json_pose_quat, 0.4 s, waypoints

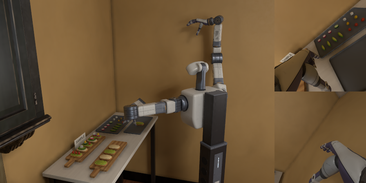R 376 -179 867, 58 37 -73, 63 36 69, 96, tips 15 -12 123, 21 106 124, 4 106 125, -13 107 122, -28 104 102. L 431 428 99, 0 1 -100, -71 -70 -1, 67, tips 15 9 124, 15 -102 125, 6 -43 74, -10 -40 66, -21 -39 59. Base. Camera -1286 1208 871, 86 -44 -25, -45 -89 -2
{"right": {"position": [0.376, -0.179, 0.867], "rotation": [0.172, 0.460, 0.807, 0.329], "gripper": 0.096, "thumb": [0.015, -0.012, 0.123], "index": [0.021, 0.106, 0.124], "middle": [0.004, 0.106, 0.125], "ring": [-0.013, 0.107, 0.122], "little": [-0.028, 0.104, 0.102]}, "left": {"position": [0.431, 0.428, 0.099], "rotation": [0.004, -0.923, 0.385, 0.002], "gripper": 0.067, "thumb": [0.015, 0.009, 0.124], "index": [0.015, -0.102, 0.125], "middle": [0.006, -0.043, 0.074], "ring": [-0.010, -0.040, 0.066], "little": [-0.021, -0.039, 0.059]}, "base": [0.000, 0.000, 0.000]}

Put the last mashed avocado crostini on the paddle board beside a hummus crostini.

{"left": {"position": [0.545, 0.299, 0.083], "rotation": [0.004, -0.920, 0.392, 0.003], "index": [0.015, -0.103, 0.124]}}
